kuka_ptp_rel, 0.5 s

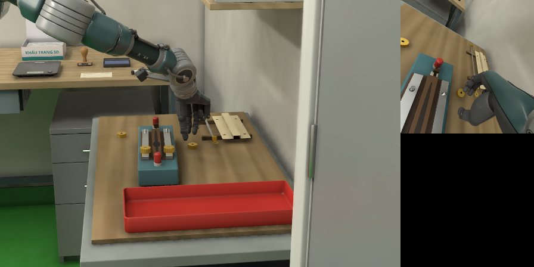R joints 72 48 -102 81 110 -33 -51, 564 -154 68, 3 -2 -100, 40 92 0, 35, tips 15 22 124, 23 72 125, 6 71 125, -10 40 66, -22 39 59. Torso joints 792. Base. Camera 415 -1785 623, 10 94 -32, 99 -11 0

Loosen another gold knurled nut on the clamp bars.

PTP_REL {A1 3.99, A2 7.56, A3 -5.20, A4 14.26, A5 -45.28, A6 5.57, A7 66.06}
GRIP(34.3)
SET_base({forward 0.0, left 0.0, turn_left -0.04})
